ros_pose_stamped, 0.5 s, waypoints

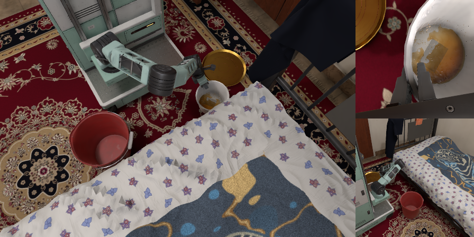R 506 286 159, 27 31 -91, 95 -22 21, 10. Camera 1024 -233 1364, -33 21 -92, 53 85 0
pose: {position: {x: 0.5056, y: 0.2858, z: 0.1591}, orientation: {x: -0.753, y: -0.624, z: -0.206, w: 0.032}}
gripper: {position: 0.0101}

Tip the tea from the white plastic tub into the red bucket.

pose: {position: {x: 0.5070, y: 0.2854, z: 0.1588}, orientation: {x: -0.753, y: -0.624, z: -0.205, w: 0.032}}
gripper: {position: 0.0000}
